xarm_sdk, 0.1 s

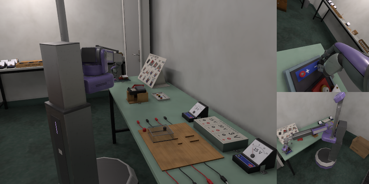R 663 568 43, 1 0 -100, -4 100 0, 13, tips 16 32 122, 23 60 122, 7 60 123, -8 30 74, -17 31 65. Base. Camera -777 -1274 606, 67 68 -31, 71 -71 -4
arm.set_servo_cartesian([662.8, 567.8, 43.3, -180.0, 0.4, -177.6])
arm.set_gripper_position(116)
arm.move_thumb(15.5, 32.5, 121.6)
arm.move_index(23.3, 60.5, 122.4)
arm.move_middle(6.5, 59.8, 122.7)
arm.move_ring(-8.5, 30.3, 74.5)
arm.move_little(-16.7, 30.9, 65.3)
base.move(0.0, 0.0, 0.0)

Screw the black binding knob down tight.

arm.set_servo_cartesian([662.7, 568.3, 43.8, -179.9, 0.3, -180.3])
arm.set_gripper_position(0)
arm.move_thumb(17.5, 54.0, 113.1)
arm.move_index(21.4, 49.5, 119.4)
arm.move_middle(5.7, 48.8, 117.8)
arm.move_ring(-8.5, 29.5, 71.3)
arm.move_little(-15.8, 30.4, 61.3)
